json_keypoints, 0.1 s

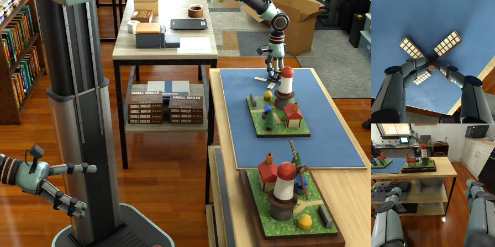R 461 -327 190, 65 70 -29, 74 -67 3, 126, tips 0 -75 146, 12 74 147, -12 74 147. L 214 706 36, 3 -1 -100, -90 44 -3, 28, tips 0 23 145, 12 -22 146, -12 -22 146. Base. Camera 1190 -701 862, -62 58 -53, 68 73 0
{"right": {"points": [382.8, -410.9, 225.3, 406.7, -277.7, 187.8, 514.8, -375.9, 192.6], "thumb": [0.0, -74.9, 145.6], "index": [11.5, 73.7, 146.7], "middle": [-11.5, 73.7, 146.7]}, "left": {"points": [210.3, 707.1, 155.5, 192.0, 716.2, 34.8, 235.4, 694.9, 36.3], "thumb": [0.0, 23.4, 145.2], "index": [11.5, -21.9, 146.5], "middle": [-11.5, -22.1, 146.2]}, "base": [0.0, 0.0, 0.000]}

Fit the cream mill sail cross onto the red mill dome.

{"right": {"points": [382.9, -410.9, 225.2, 406.9, -277.7, 187.8, 515.0, -375.8, 192.4]}, "left": {"points": [210.5, 706.9, 155.4, 194.9, 714.6, 34.8, 232.9, 696.0, 36.1], "thumb": [0.0, 19.4, 145.2], "index": [11.5, -16.9, 146.5], "middle": [-11.5, -18.1, 146.2]}, "base": [0.0, -0.2, 0.000]}
